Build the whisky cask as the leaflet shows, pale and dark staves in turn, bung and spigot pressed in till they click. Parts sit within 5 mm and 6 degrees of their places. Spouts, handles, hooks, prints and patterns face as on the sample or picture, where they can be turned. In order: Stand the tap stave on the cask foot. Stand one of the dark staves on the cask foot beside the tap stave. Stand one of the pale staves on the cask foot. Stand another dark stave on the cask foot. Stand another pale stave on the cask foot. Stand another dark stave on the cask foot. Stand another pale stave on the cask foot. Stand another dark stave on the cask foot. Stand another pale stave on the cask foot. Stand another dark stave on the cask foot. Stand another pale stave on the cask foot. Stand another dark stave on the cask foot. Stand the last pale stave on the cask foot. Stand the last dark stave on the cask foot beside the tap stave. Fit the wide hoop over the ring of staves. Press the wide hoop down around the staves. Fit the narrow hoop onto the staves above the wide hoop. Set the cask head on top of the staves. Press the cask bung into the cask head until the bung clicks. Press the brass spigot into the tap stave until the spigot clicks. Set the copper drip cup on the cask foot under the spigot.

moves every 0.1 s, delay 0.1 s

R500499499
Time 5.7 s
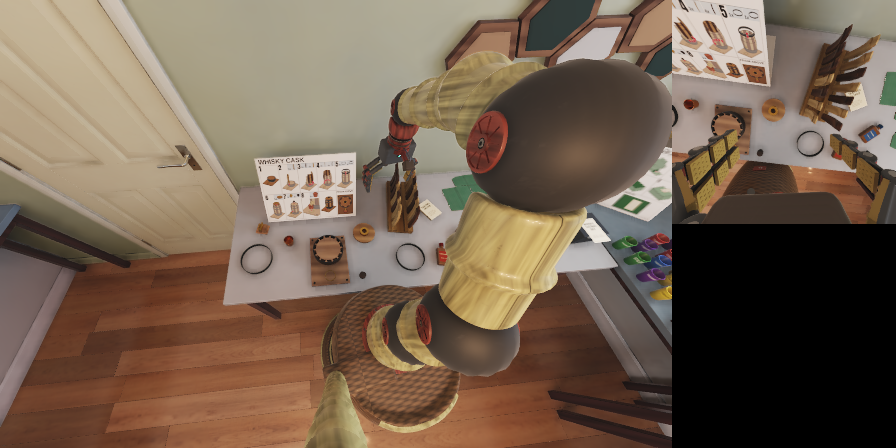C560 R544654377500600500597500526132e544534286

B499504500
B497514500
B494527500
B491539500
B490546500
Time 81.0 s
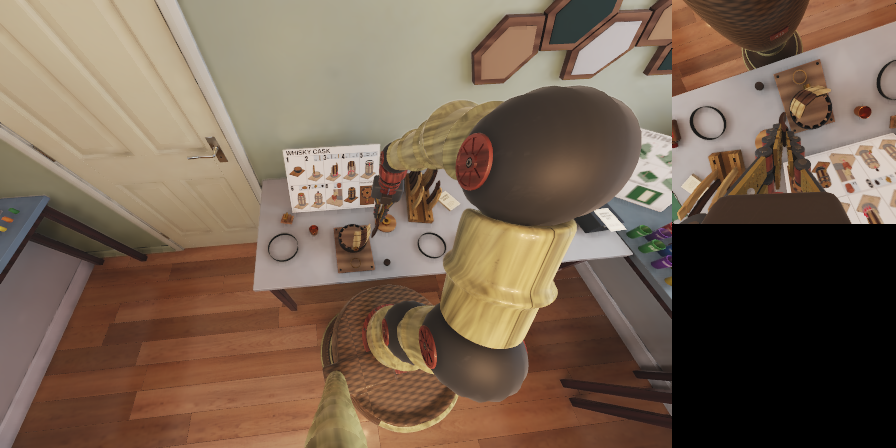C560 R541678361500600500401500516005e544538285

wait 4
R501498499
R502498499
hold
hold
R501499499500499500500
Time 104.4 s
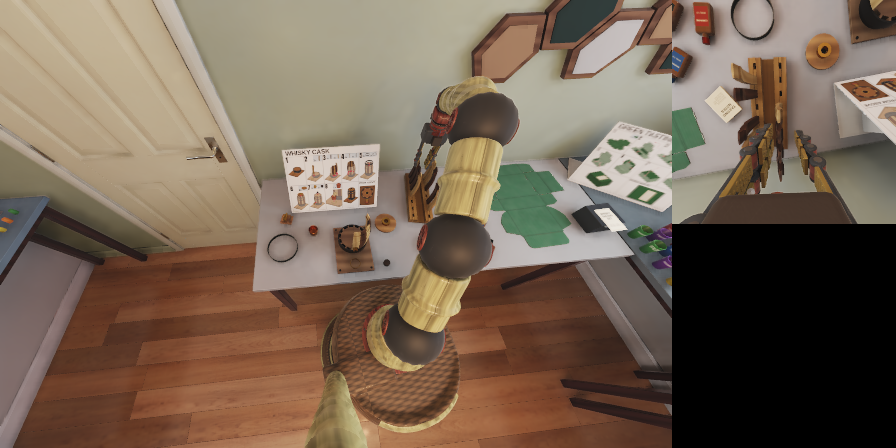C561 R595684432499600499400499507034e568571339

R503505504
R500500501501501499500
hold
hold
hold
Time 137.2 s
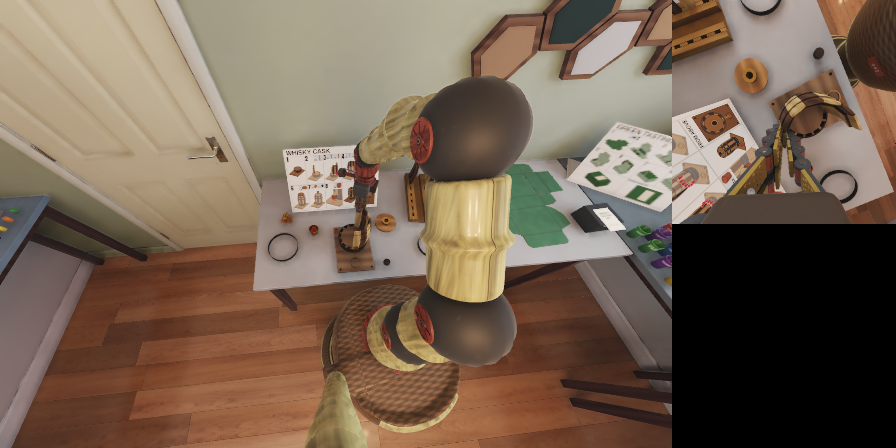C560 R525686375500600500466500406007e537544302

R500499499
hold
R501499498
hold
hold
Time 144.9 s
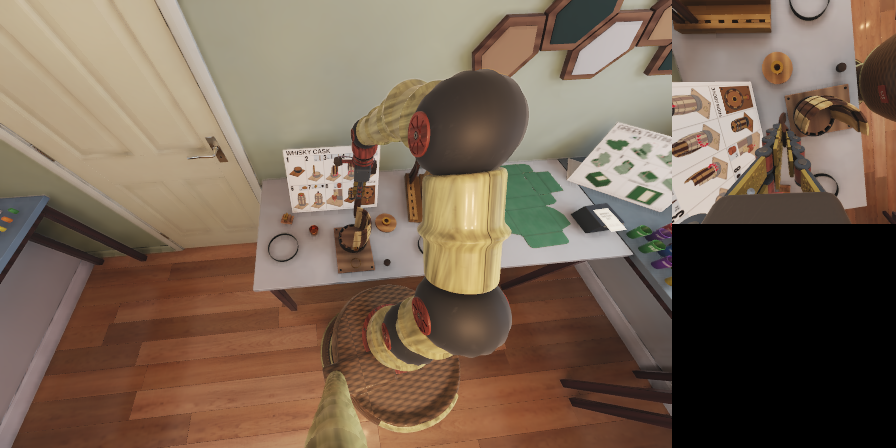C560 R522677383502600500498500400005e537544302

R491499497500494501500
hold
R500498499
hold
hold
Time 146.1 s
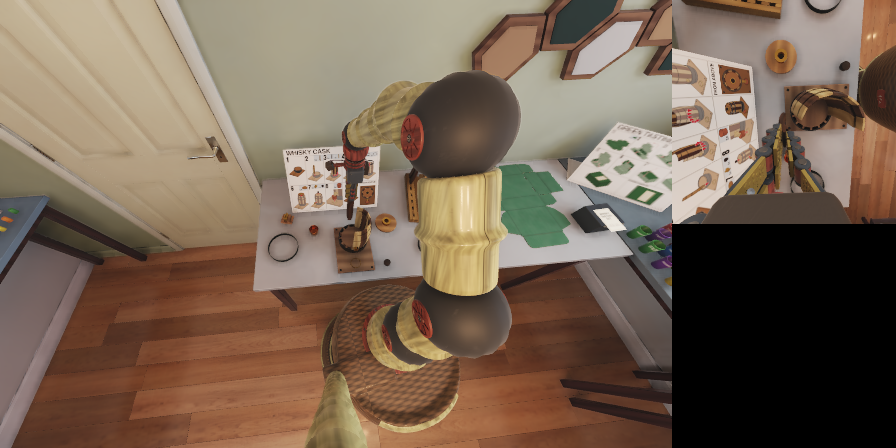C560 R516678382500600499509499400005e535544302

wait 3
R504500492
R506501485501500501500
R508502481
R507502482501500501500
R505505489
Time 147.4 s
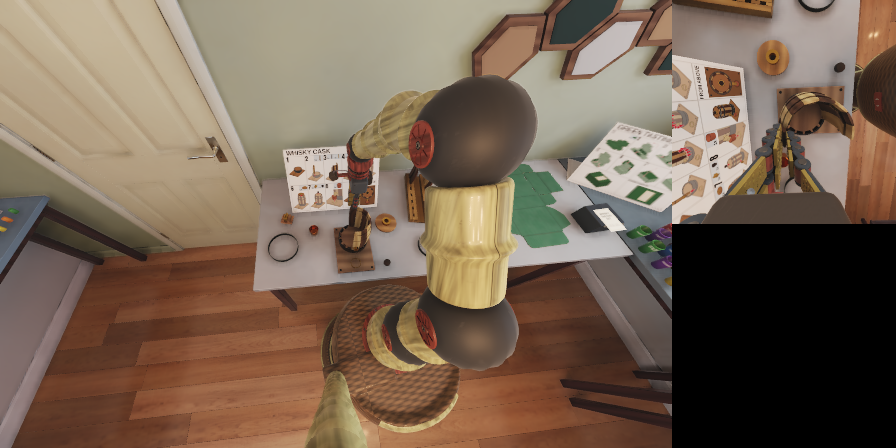C560 R519681375499600501509501400005e536543298

hold
hold
R501508497
R501514495499500500500
R502520492498500500500
R503525490
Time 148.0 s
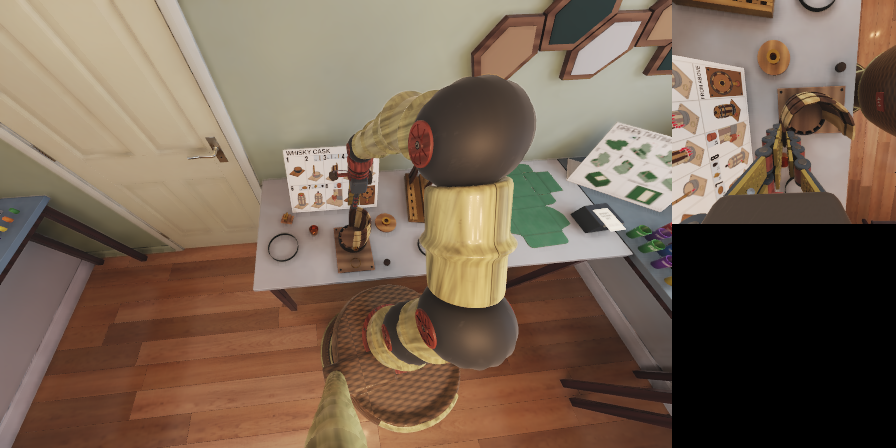C560 R519682376499600502509502400005e536543299

R503528490497500500500
R503528491
hold
R503528492
hold
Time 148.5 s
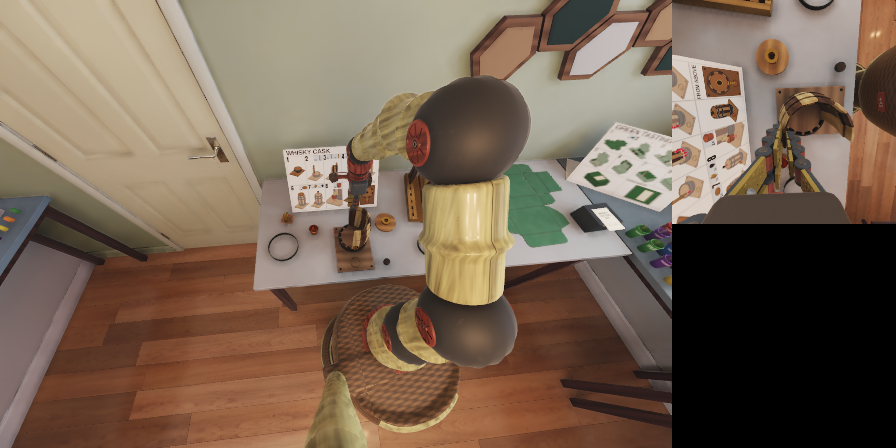C560 R519684376499600502510502400005e536544302

hold
R502525492
R502528492
R502528492497499500500
hold
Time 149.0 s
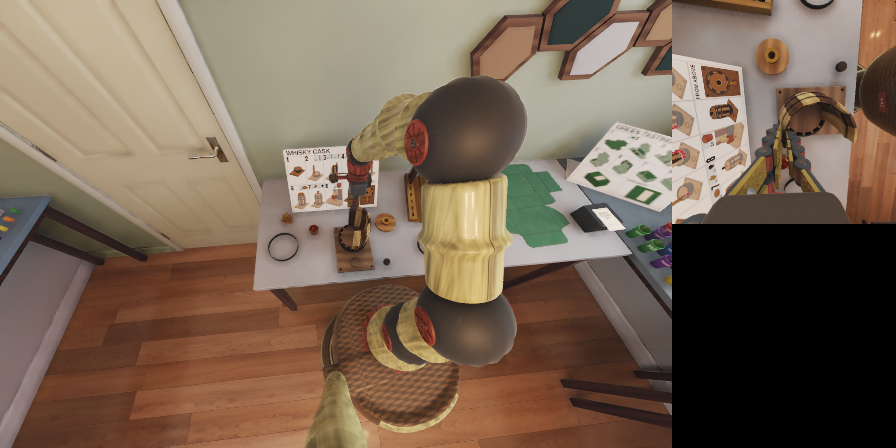C560 R518685376499600502510502400005e535544302

hold
hold
R503522491
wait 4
R502525492
R502528492
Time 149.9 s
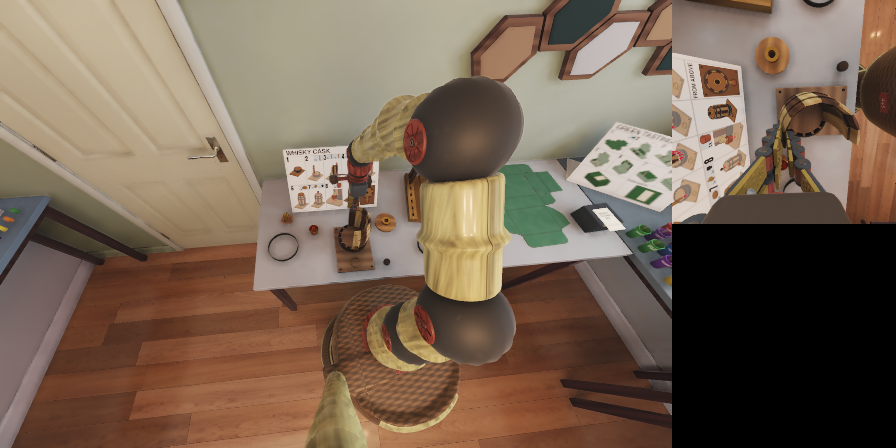C560 R519686376499600501510501401005e535544303

R502528492
hold
hold
R502516494498500500528
R502508497499501500500
R501503498
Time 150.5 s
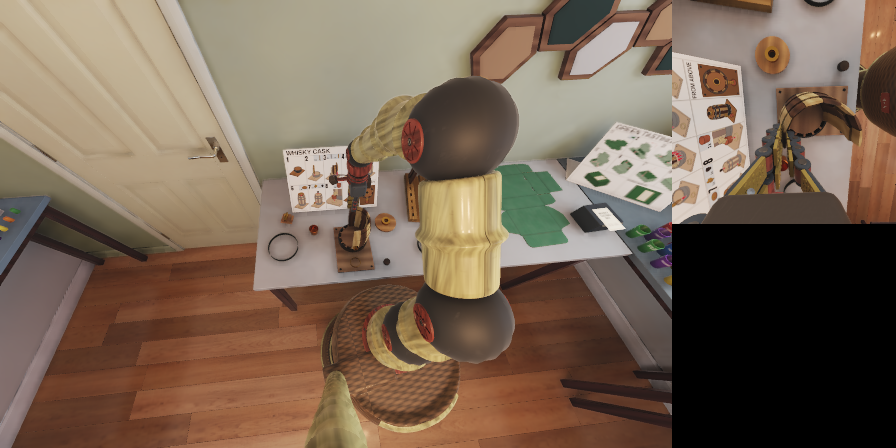C560 R518687376499600501510501401005e535545304

R501500499500500500500
R501499499501500500500
hold
hold
hold
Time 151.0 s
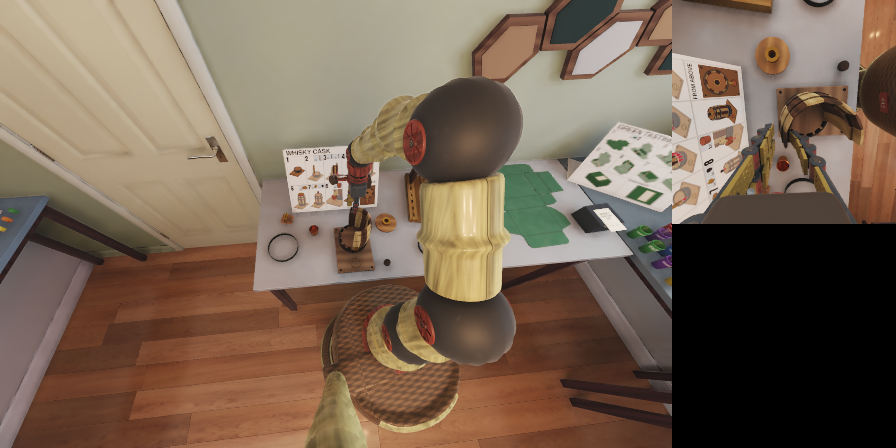C560 R519687375499600501510501400033e536544301

R501498499
hold
hold
R501490500
R502481500499500500500
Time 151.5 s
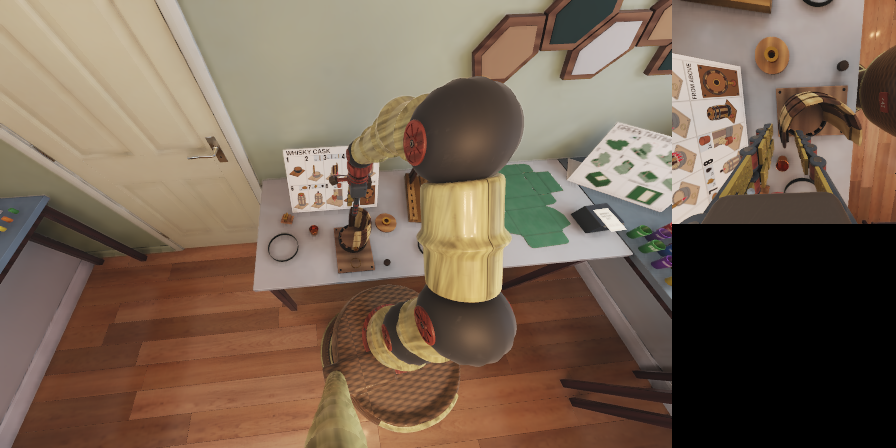C560 R519686375499600501509501400034e536544301

R506476500499502500500
R511479501499505500500
R521486505500511500500
R532494509500516500500
R545499513500522500500
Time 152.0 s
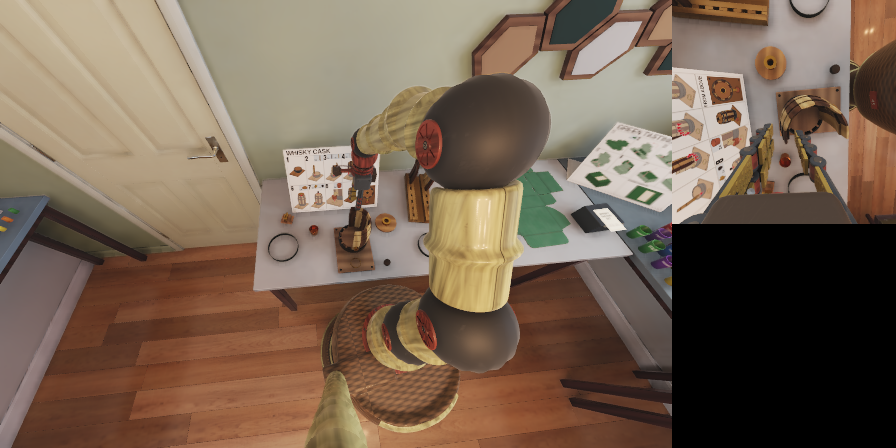C560 R523677376499600500502500400034e538541297

R553500515500527500500
R557500516500530499500
R558499516500530499500
R558499515500530499500
R558499516500530499500
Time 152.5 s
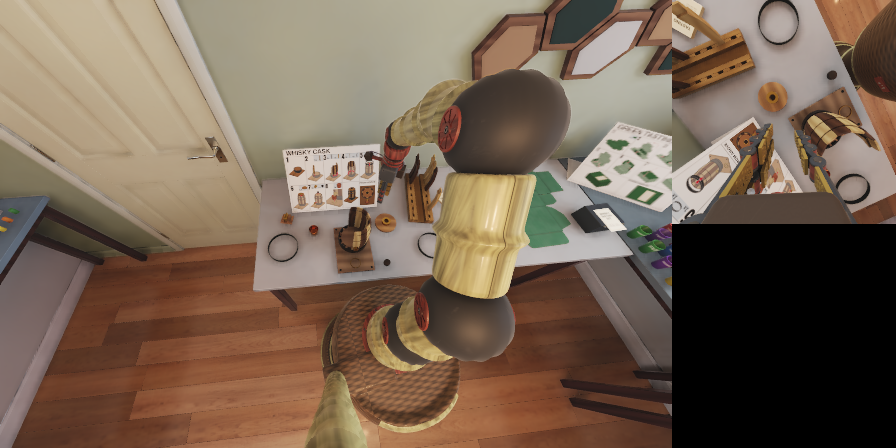C560 R549678384499600500456499410034e546543302

R558499516500530499500
R558499516500530499500
R557499516500530499500
R557499515500530498500
R557500516500530498500
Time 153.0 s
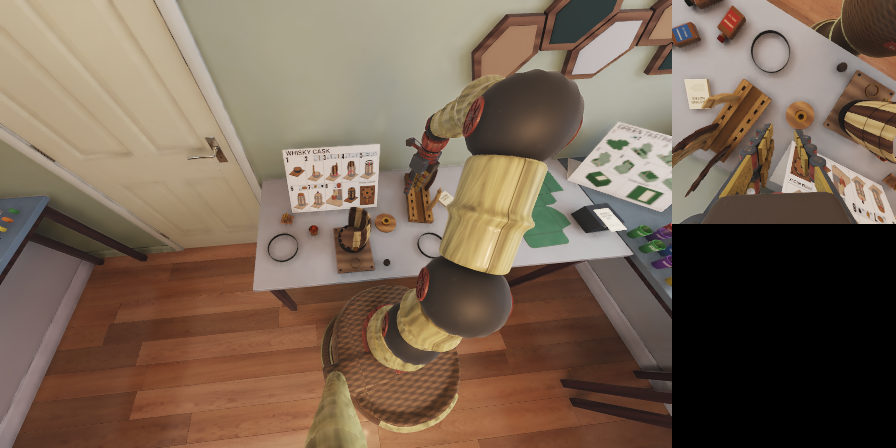C560 R578678393498600499416498446034e558548311

R556502515500530498500
R553509515501528499500
R547515513501525499500
R536519509500519499500
R524517506500513498500
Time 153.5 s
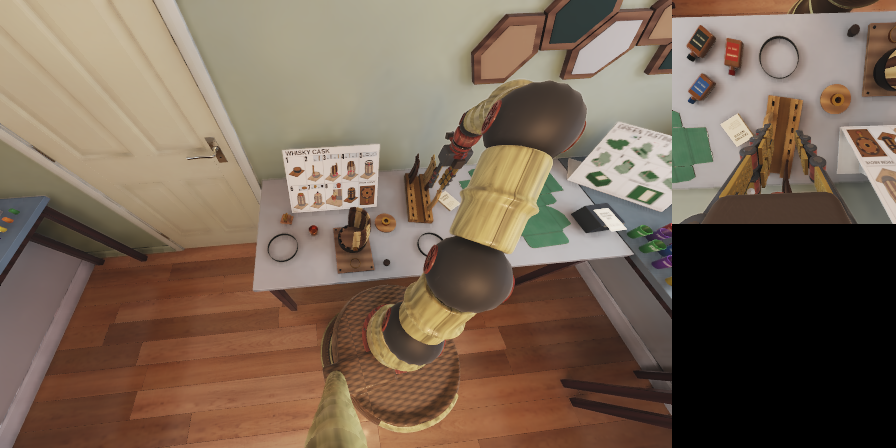C560 R606682401498600500400498494034e571556320

R512511503501508498500
R505505501501504499500
hold
hold
hold
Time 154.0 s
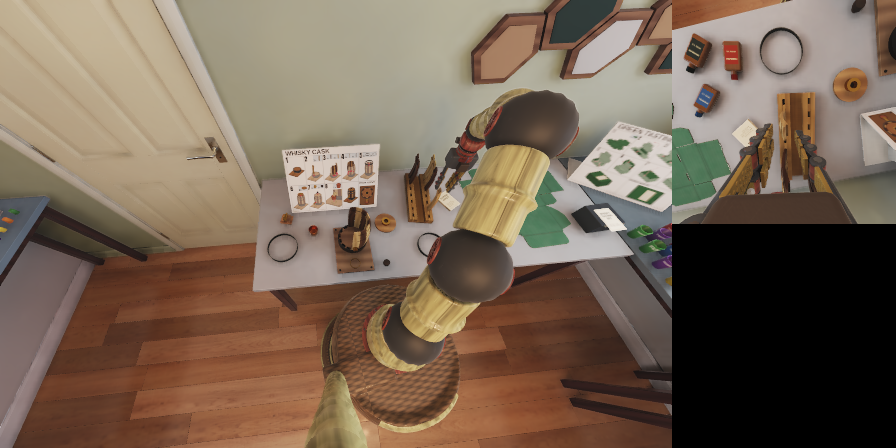C560 R614687403499600500400499508034e576561324

hold
hold
R497498499
hold
hold
hold
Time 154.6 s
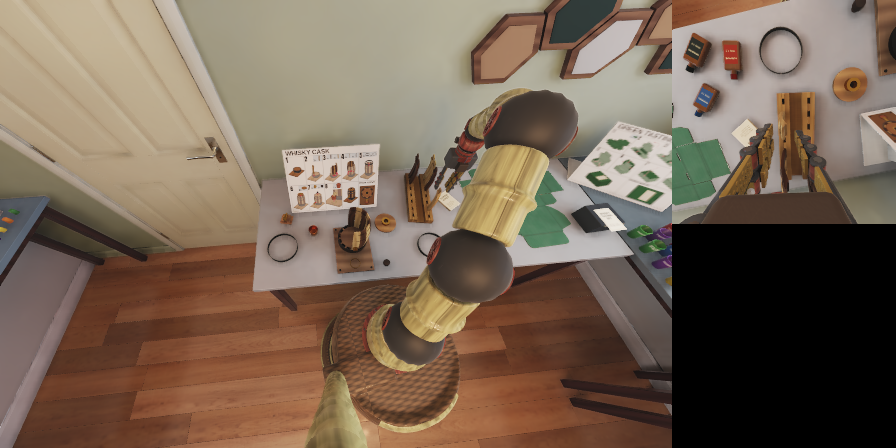C560 R613687403499600500400500508034e575561324

R500506498500501500466
R500513497
R500514497
R500508498
R499502499501500499500
hold
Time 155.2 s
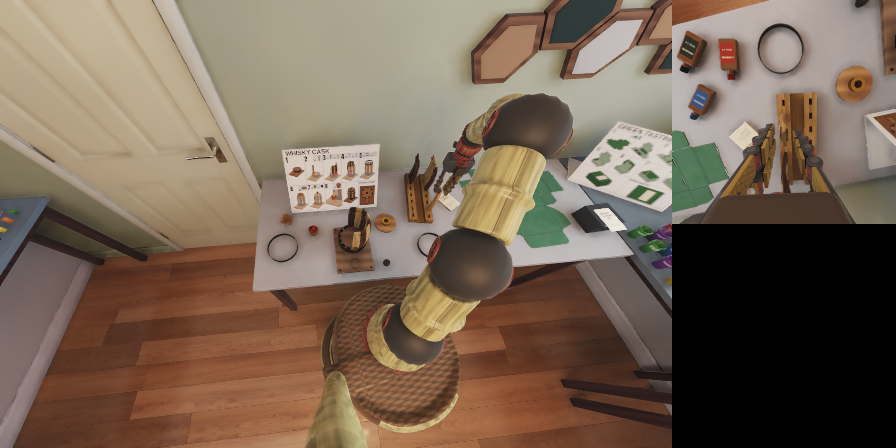C560 R613693403499600500400499509024e576563325

R499498499
hold
hold
hold
hold
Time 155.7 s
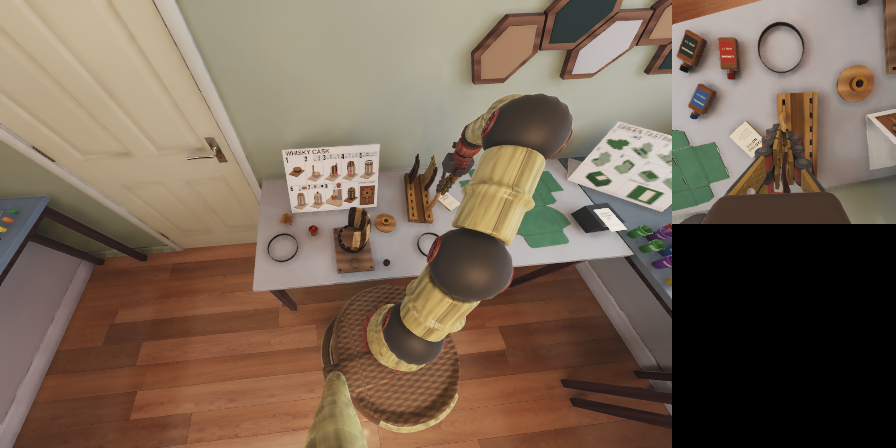C560 R613693403500600500400500509006e576563326

hold
hold
R499490498
R499480498
R497466499500499500500
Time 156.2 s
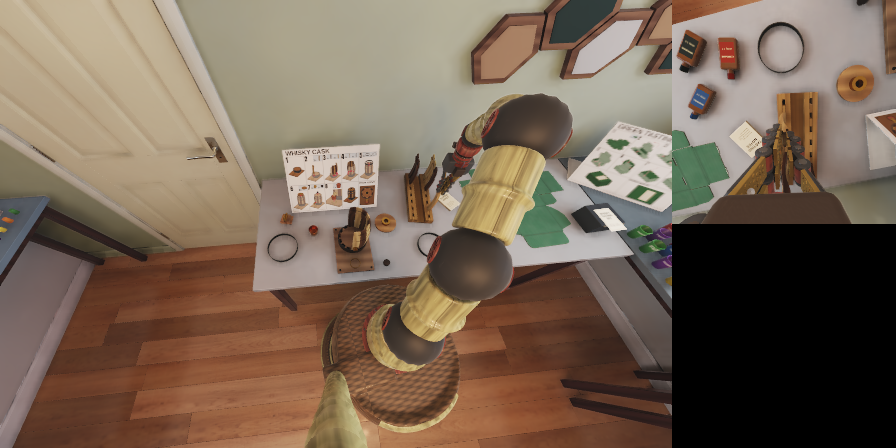C560 R613692403500600500400500509005e576563325

R493461498500497500500
R482465497500490500500
R469476495499483500500
R457487494499476500500
R449495493500472500500
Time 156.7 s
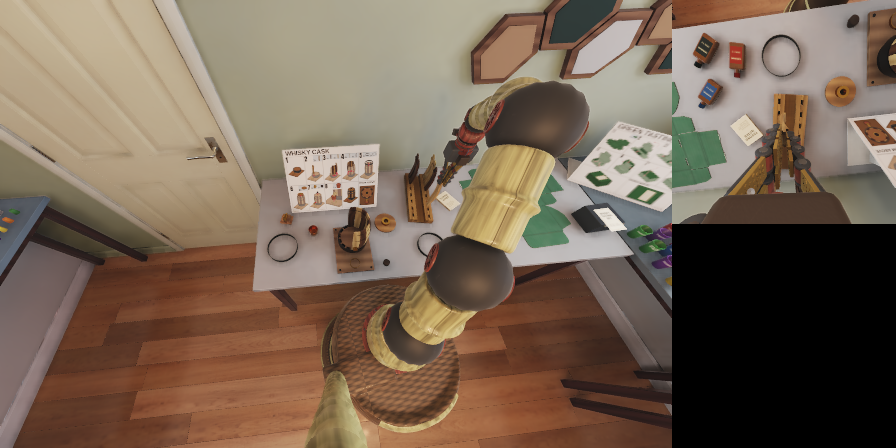C560 R606677402500600500400500495005e570555319

R444499492500469501500
R442498491500467501500
R442498492500466501500
R441498492499466501500
R441498492499466501500
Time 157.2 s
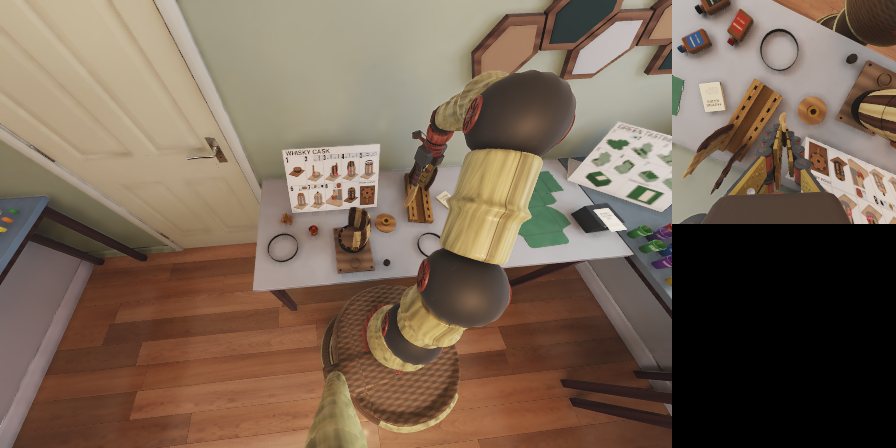C560 R579676399501600501418501443005e557549313

R441498492500466501500
R441499491500466501500
R441498491500467501500
R441498491500467501500
R442498490500466501500
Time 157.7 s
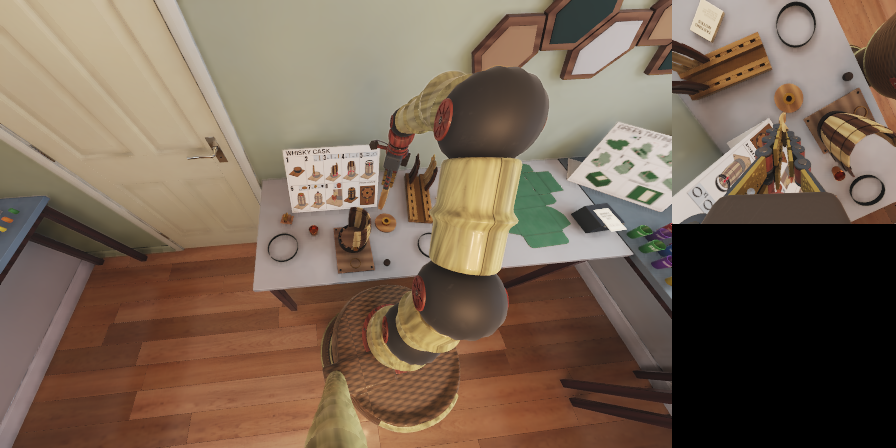C560 R548676395501600500466500406005e546546309

R443500484499466501500
R445501479499467501500
R449501474500469501500
R454501473500471501500
R464501476499476501500
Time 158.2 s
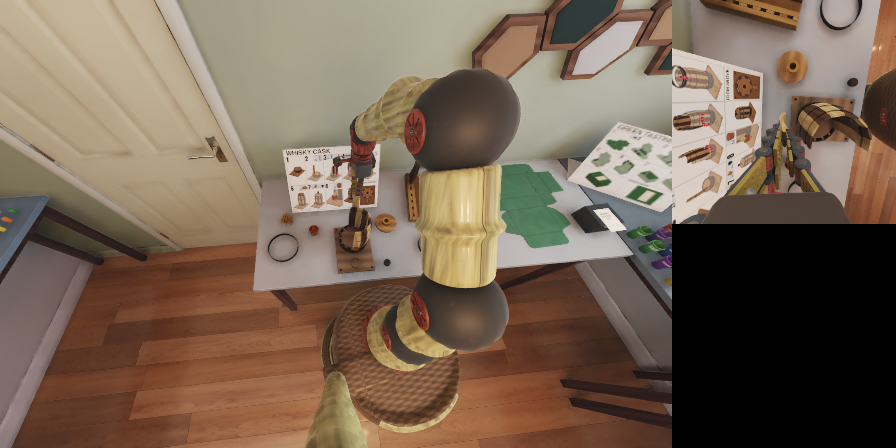C560 R520677386501600500524500403005e536544303

R474501483499482501500
R485500490499490501500
R493499495500495501500
hold
hold
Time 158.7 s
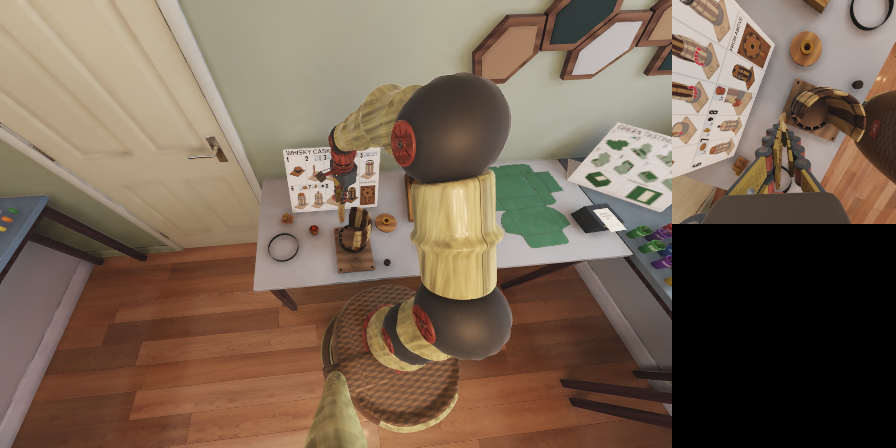C560 R507678378501600500551500414005e532543300

hold
hold
hold
R503499500
hold
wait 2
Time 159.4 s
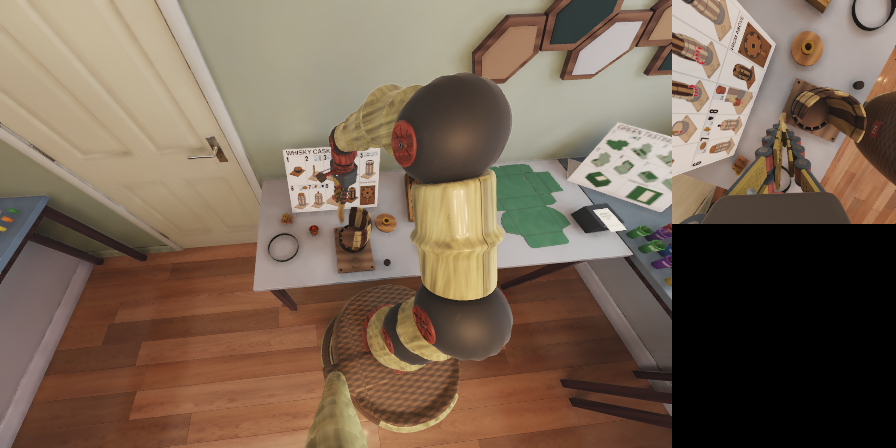C560 R507678378500600500551500414005e532543300

hold
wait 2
R507499494
R513500488500499501500
R516501485501499502500
R515502485
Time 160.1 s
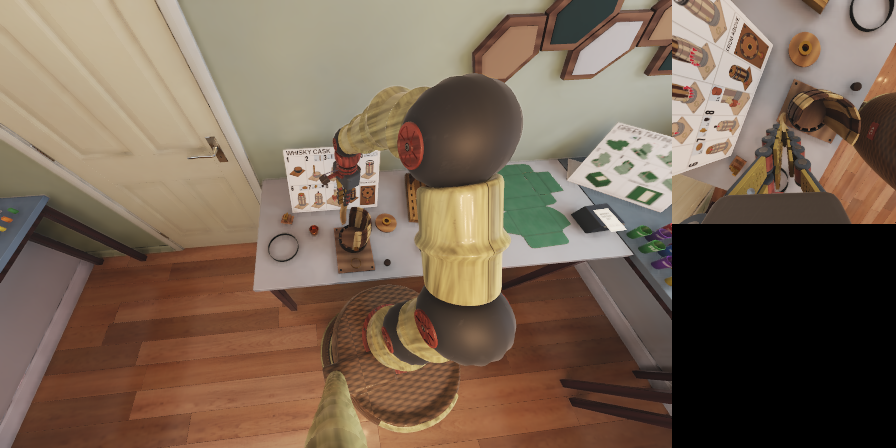C560 R510678375499600500552501414005e534542298

R509504491
R503506497
R500506500
R501505500
hold
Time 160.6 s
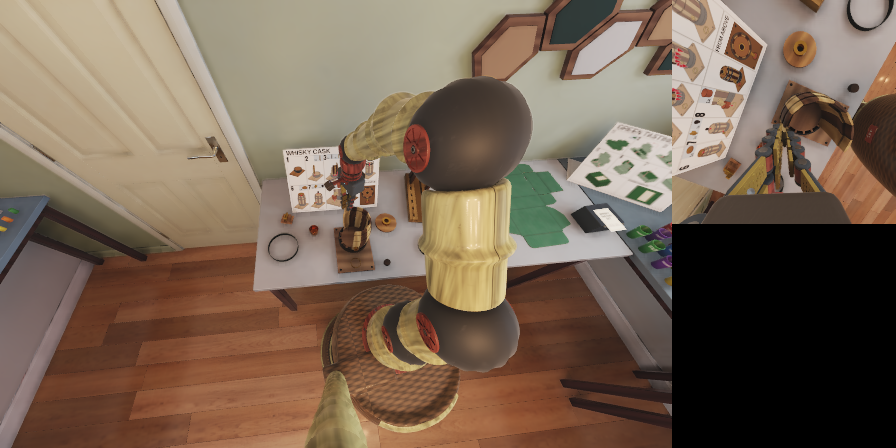C560 R513681373499600501552501414005e535542297

hold
hold
hold
R502507497
R503513495499500500500
R503520492498500499500
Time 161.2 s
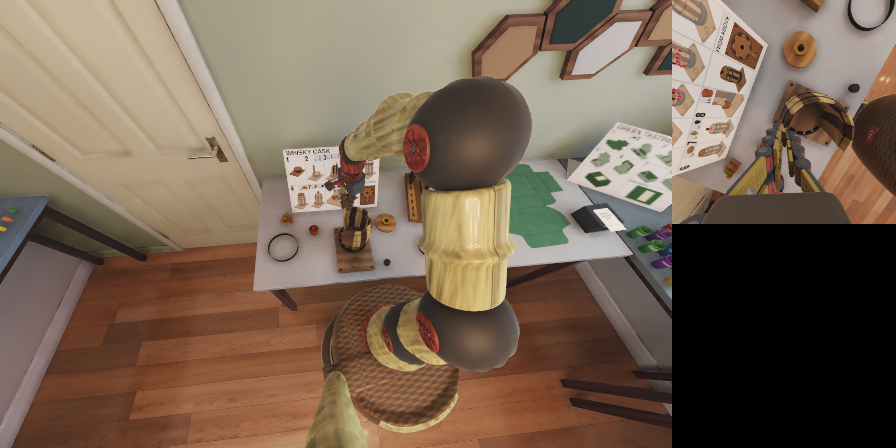C560 R513681373499600501552502414005e535542297

R504525491
R504528491
R504528491
hold
hold
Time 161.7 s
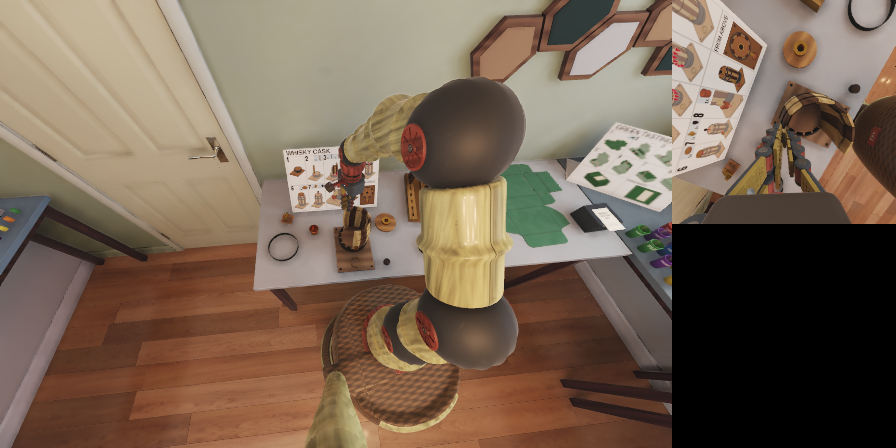C560 R513684374499600502552502414005e534543301

hold
R503525492
R503527492497499500500
R503528492
hold
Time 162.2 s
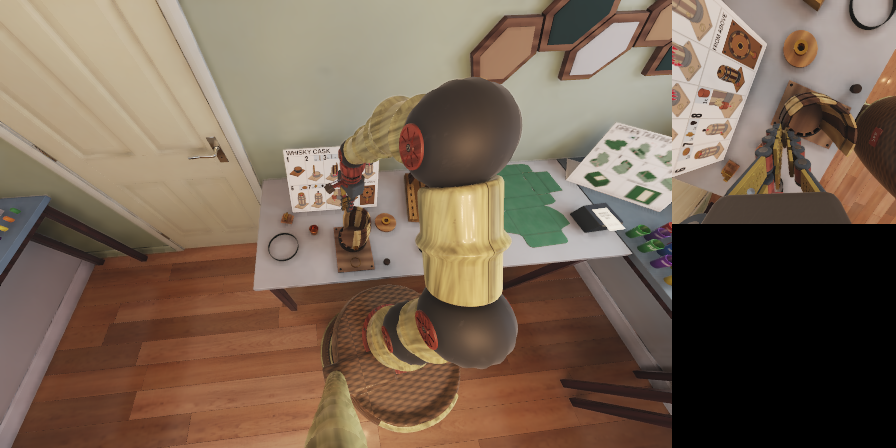C560 R513684374499600502552502415005e534544301

hold
hold
R504523491497500499500
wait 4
R503526492
R503528492497499499500
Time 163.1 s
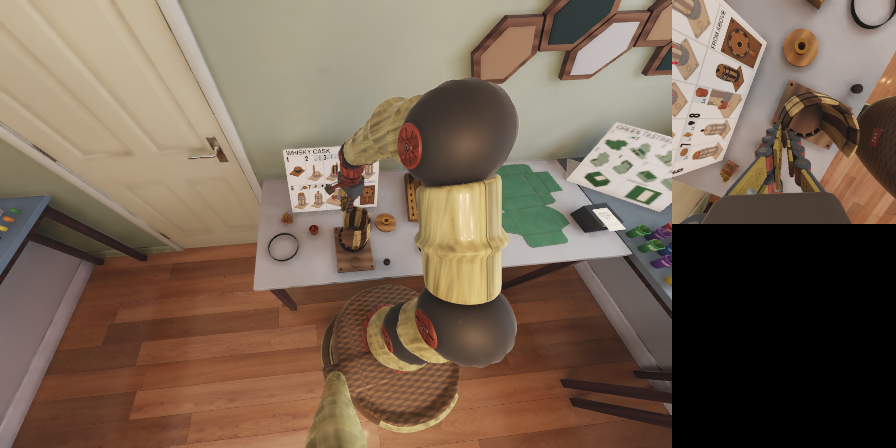C560 R513685374499600502552502415005e534544301

R503529492
hold
hold
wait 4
R503516494498500500528
R502508497499500501500
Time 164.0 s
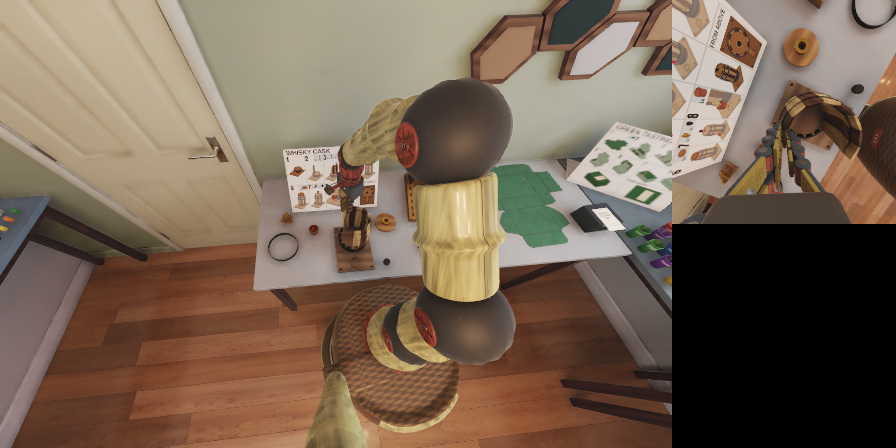C560 R513687374499600501553501415005e533545303

R501503498
R501499499500501501500
hold
R502499498500500500500
hold
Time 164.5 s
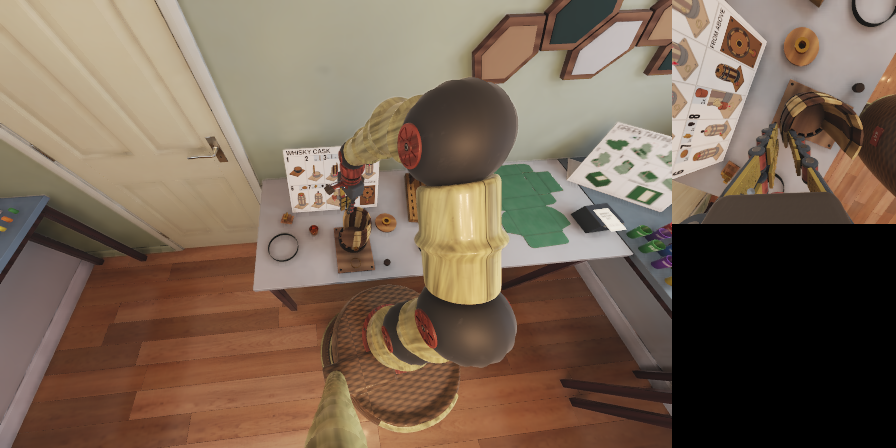C560 R513686373499600501552502414022e534544300

hold
hold
hold
R501490499
R501481500
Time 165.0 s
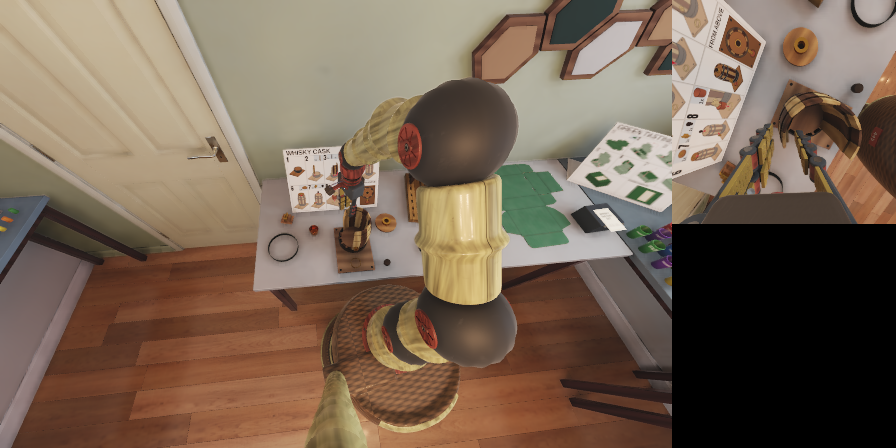C560 R513686373499600501552501415034e534544300

R504476502499503499500
R510479505499506499500
R518487514499512500500
R526494522500518500500
R536500529500525500500
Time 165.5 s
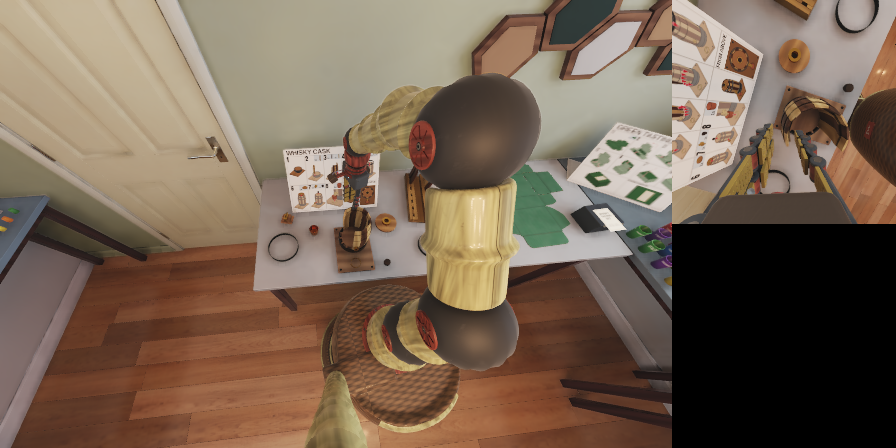C560 R518677377499600500541500409034e536542297

R543500534500530500500
R546499536500533500500
R547498537500534499500
R547499537501534499500
R547500537501533499500
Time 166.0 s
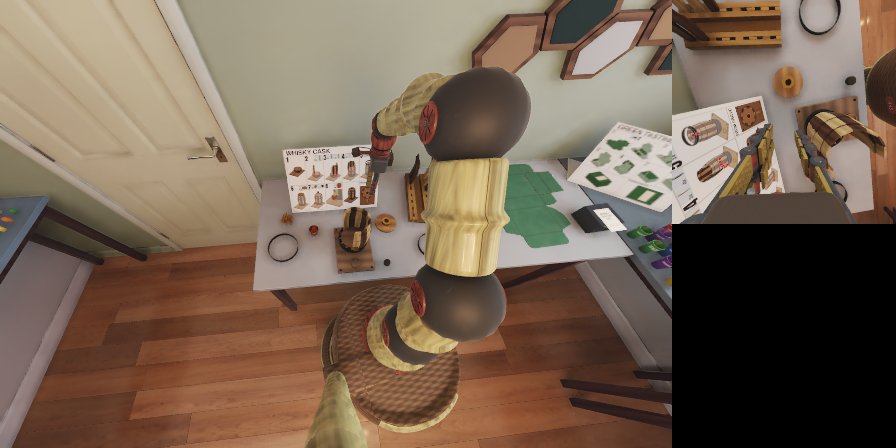C560 R539677395499600499486499401034e542546309

R547499538501533499500
R546499538501534499500
R546499537501534499500
R546499537500533499500
R546499537500533499500
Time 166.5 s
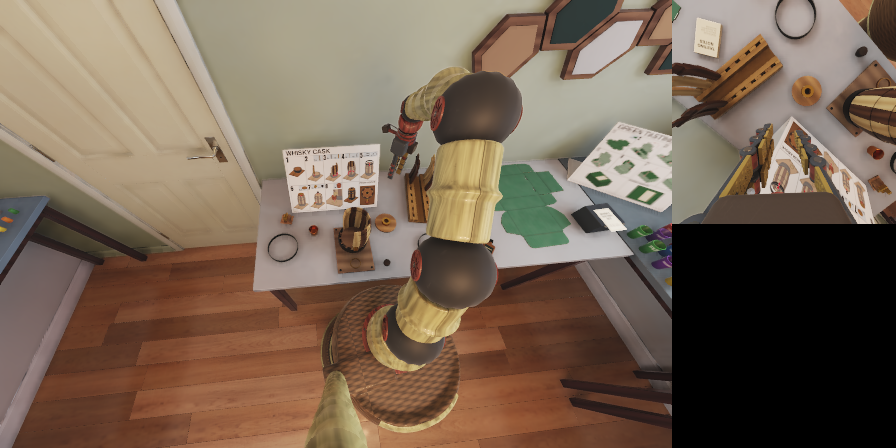C560 R563678415499600499432499426034e552554323

R545499538501534499500
R545499537501534499500
R544501536501533499500
R541508535501531499500
R537516531501528498500
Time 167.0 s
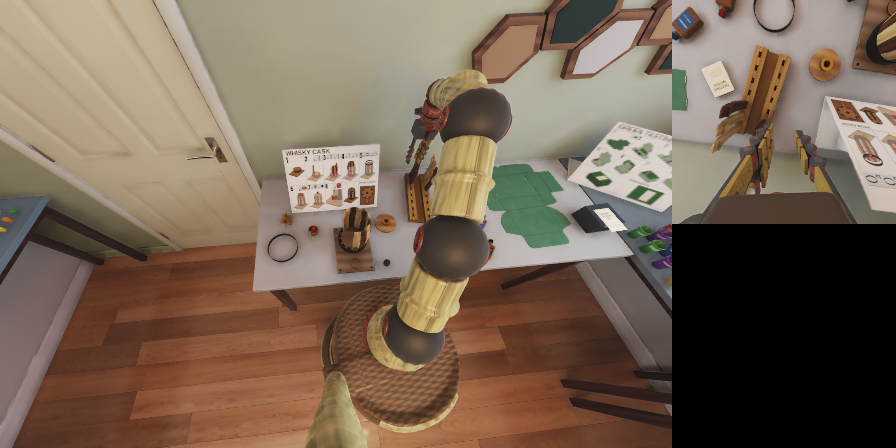C561 R587678435499600499403498478034e563568339

R528519523501521498500
R518517515501515499500
R509510508502508499500
R504505503501504499500
R501500500
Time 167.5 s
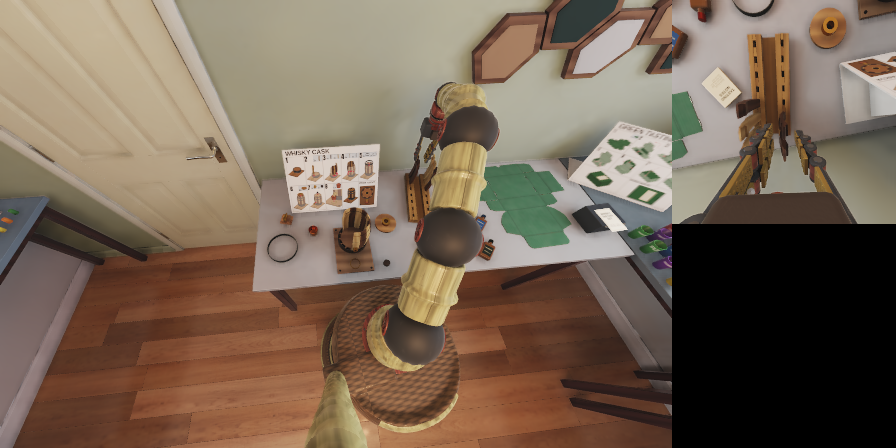C561 R598687444500600499400500507034e570583348

hold
R499499499501500500500
hold
hold
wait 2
R498498498
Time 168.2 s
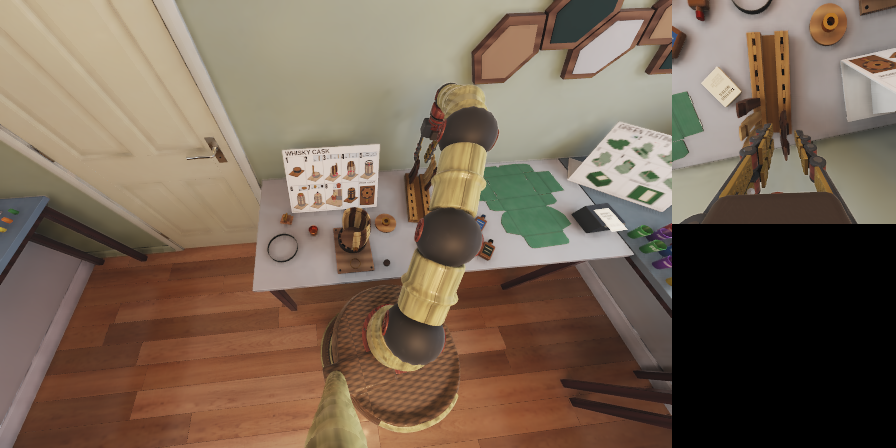C561 R598687445500600500400500508034e571583349

R497498497
hold
hold
hold
R500505498500500500466
R500512498
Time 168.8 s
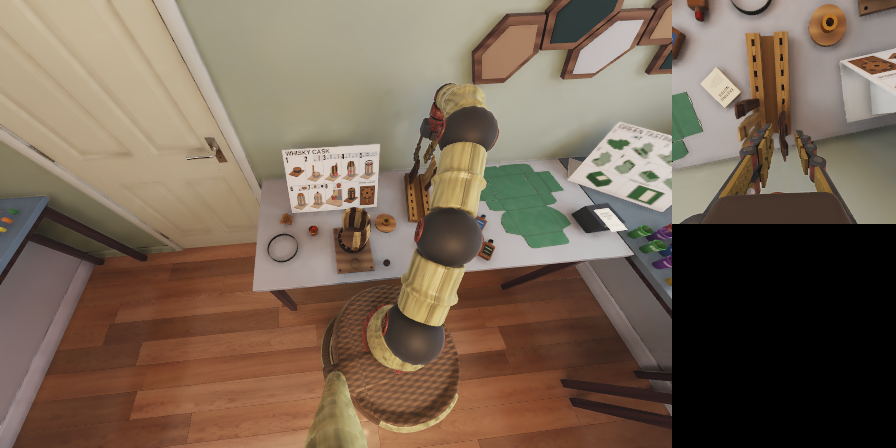C561 R598687444500600500400500508034e570583349

R500513498
R499507499
R499502498
hold
hold
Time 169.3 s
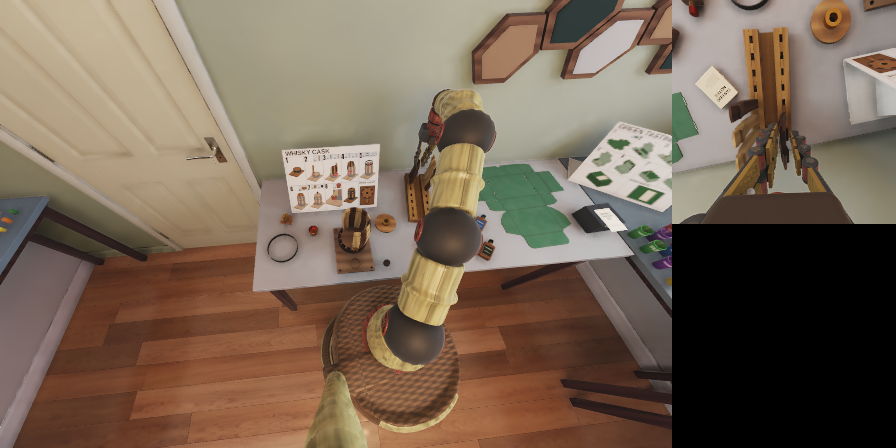C561 R598693444500600500400500508015e571585349

hold
hold
hold
hold
hold
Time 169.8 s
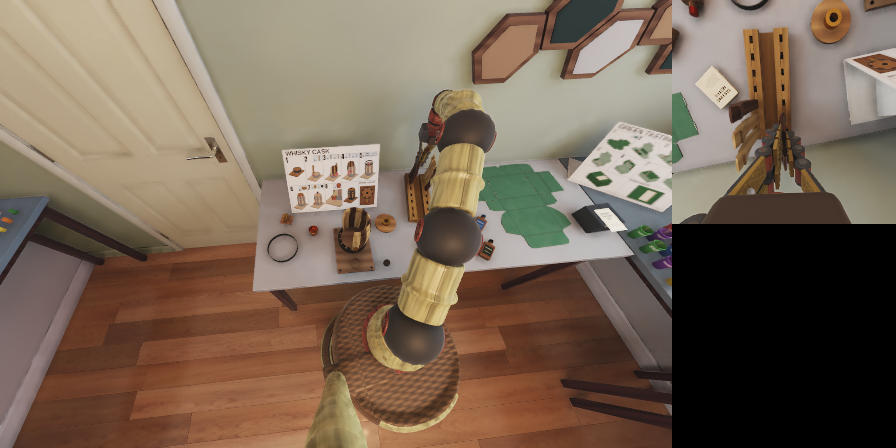C561 R598693444500600500400500508006e571585349

R499488498
R499477498
R497463497500498500500
R493459493500495500500
R483466484500487500500
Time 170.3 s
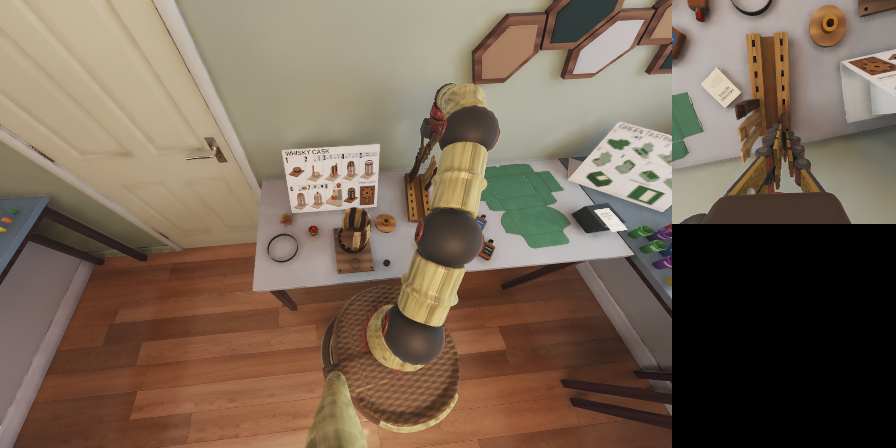C561 R597685443500600500400500507005e570581347

R473480473499479500500
R463490465499471500500
R456494460500466500500
R454497457500463500500
R453498456499463500500
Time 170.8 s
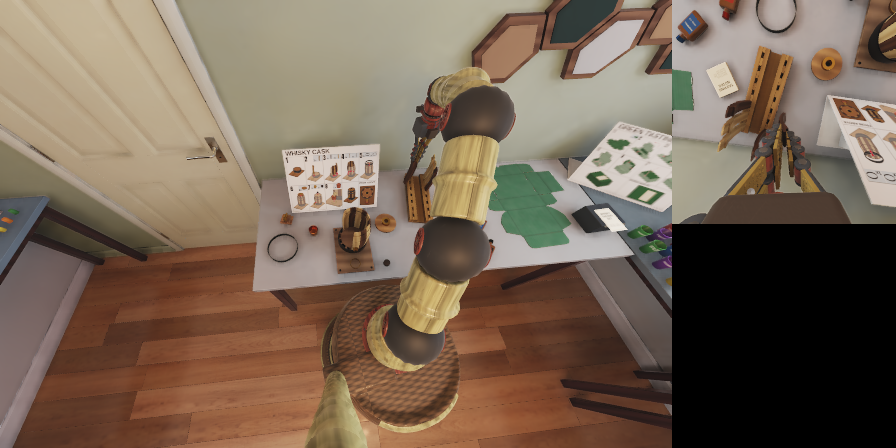C561 R583676430500600501406500467005e561565335

R454498456499463501500
R454498456499463501500
R454498456499463501500
R453498456499462500500
R452498456499462500500
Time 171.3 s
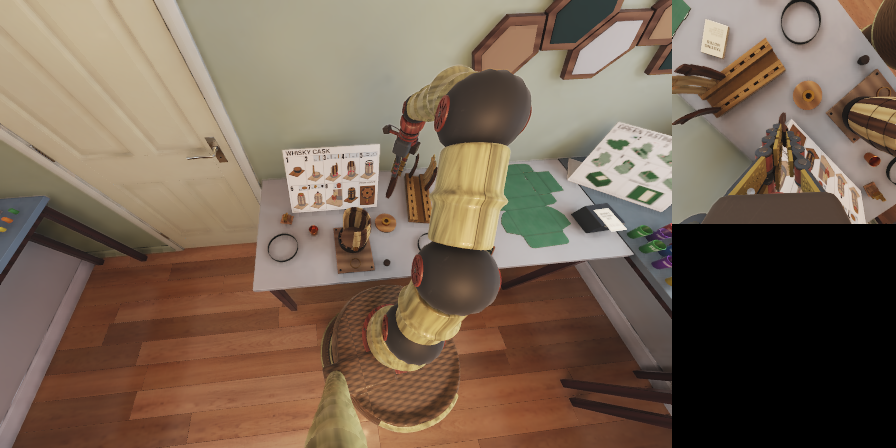C560 R560676408500600501447501415005e550551318

R451497459499462501500
R448498466498462501500
R444498476498462501500
R440499488499463501500
R439499496500464501500
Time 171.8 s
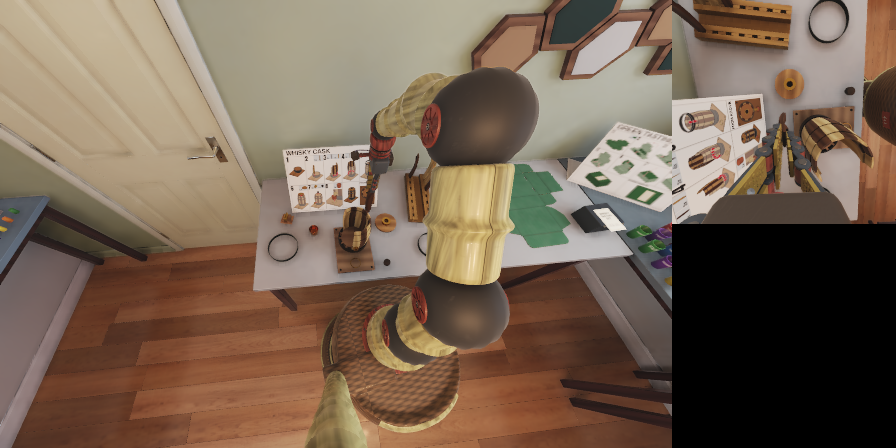C560 R534675390501600500513500401005e541545306

R444499497500467501500
R453499491500470501500
R464500477500472501500
R474500465500474501500
R483501462499478501500
